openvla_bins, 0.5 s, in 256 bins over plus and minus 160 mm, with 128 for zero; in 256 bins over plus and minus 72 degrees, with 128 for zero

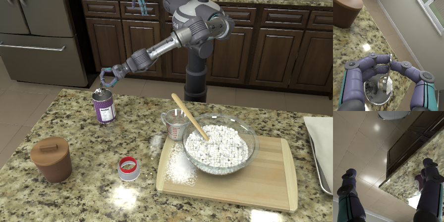R -122 -447 1312, 2 76 65, 56 53 -64, 83, tips 0 -50 96, 8 49 97, -8 49 97. L -240 -107 1091, -88 48 2, -47 -86 17, 0, tips 0 6 84, 8 -3 85, -8 -3 85. Camera 843, -3 -76 -65

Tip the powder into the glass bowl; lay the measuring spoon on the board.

128 128 128 128 128 128 255 128 128 128 128 128 128 128 128 128 111 107 142 90 145 108 0 128 128 128 128 128 128 128 128 128
